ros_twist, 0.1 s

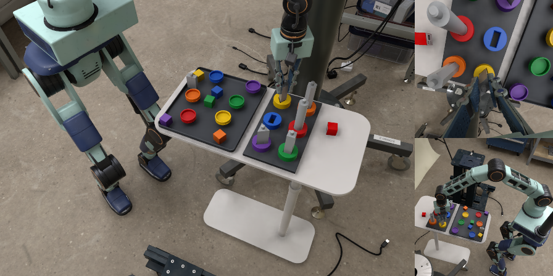R 536 330 787, 0 1 -100, -64 -77 -1, 18. Base. Camera 933 -329 1519, -46 40 -79, 71 70 -6

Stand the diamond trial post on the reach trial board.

twist: {linear: {x: 0.002, y: 0.000, z: -0.050}, angular: {x: 0.00, y: 0.00, z: 0.00}}
gripper: {position: 0.000}
cmd_vel: {linear: {x: 0.000, y: 0.000}, angular: {z: 0.00}}
